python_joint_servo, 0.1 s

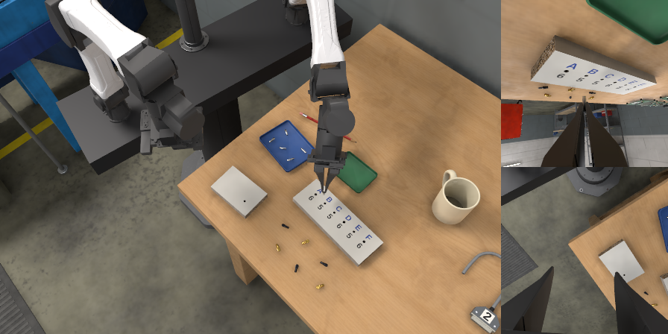R joints 11 9 84 88 90 40, 323 -220 205, -1 0 -100, 48 88 0, 75. L joints 28 42 77 12 80 -11, 572 4 69, 56 -49 -66, 67 74 3, 4. Camera 905 -352 1024, -44 22 -87, 55 83 -6
right.servo_j([0.189, 0.159, 1.458, 1.533, 1.567, 0.694])
right.gripper.move(0.075)
left.servo_j([0.489, 0.741, 1.350, 0.218, 1.402, -0.187])
left.gripper.move(0.004)

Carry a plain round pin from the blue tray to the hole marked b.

left.servo_j([0.489, 0.741, 1.356, 0.210, 1.402, -0.183])
left.gripper.move(0.000)
